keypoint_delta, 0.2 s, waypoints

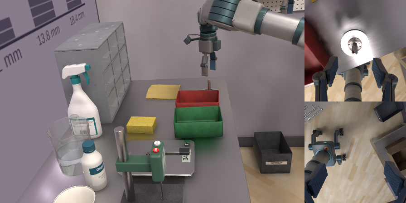R 576 329 1405, 0 100 0, 60 0 80, 96. L 188 465 1178, 1 100 0, 59 0 80, 61. Base. Camera 574, -4 44 89, 99 10 0

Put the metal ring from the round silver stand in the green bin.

R500500500500500500500500500 L499512500 B500500500
